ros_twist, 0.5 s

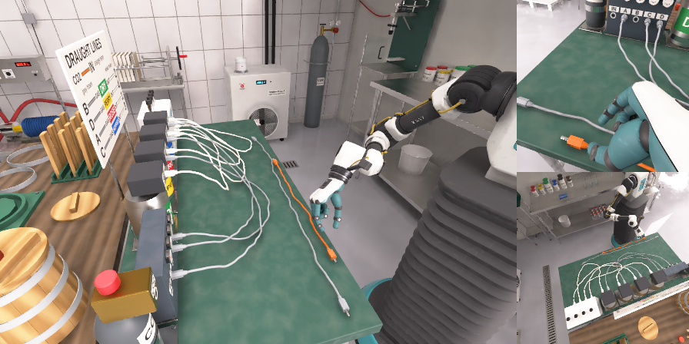R 415 -284 885, 20 49 -85, 93 -38 0, 15, tips 15 26 124, 15 68 125, 6 43 74, -10 40 66, -21 39 59. Base. Camera 902 35 1444, -49 -67 -56, -80 60 -1

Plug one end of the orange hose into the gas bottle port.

twist: {linear: {x: 0.011, y: 0.023, z: -0.033}, angular: {x: 0.00, y: 0.00, z: 0.00}}
gripper: {position: 0.015}
thumb: {thumb_x: 0.000, thumb_y: 0.000, thumb_z: 0.000}
index: {index_x: 0.000, index_y: 0.000, index_z: 0.000}
middle: {middle_x: 0.000, middle_y: 0.000, middle_z: 0.000}
ring: {ring_x: 0.000, ring_y: 0.000, ring_z: 0.000}
little: {little_x: 0.000, little_y: 0.000, little_z: 0.000}
cmd_vel: {linear: {x: 0.000, y: 0.000}, angular: {z: 0.000}}
